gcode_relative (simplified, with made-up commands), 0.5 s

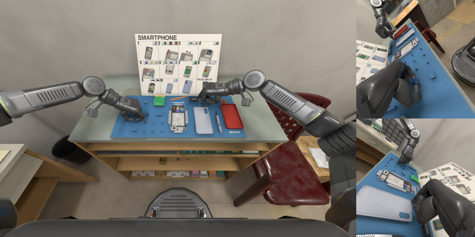R 506 -118 64, 9 33 -94, 24 91 34, 0, tips 21 45 80, 17 48 124, 6 44 75, -10 40 66, -23 39 60. L 444 198 14, 0 -2 -100, -8 100 -2, 2, tips 17 -31 106, 19 -52 107, 6 -44 66, -10 -41 59, -22 -41 54. Base. Head 0 50. Camera 89 1 494, 61 0 -79, 0 -100 0

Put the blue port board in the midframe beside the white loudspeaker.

T2 G91 G1 X0.1 Y-1.8 Z-0.9 A0.0 B0.0 C0.0 S9.6
T2 M100 (thumb) -0.4 7.6 1.4
T2 M100 (index) -0.5 -8.1 0.7
T2 M100 (middle) 0.0 0.0 1.0
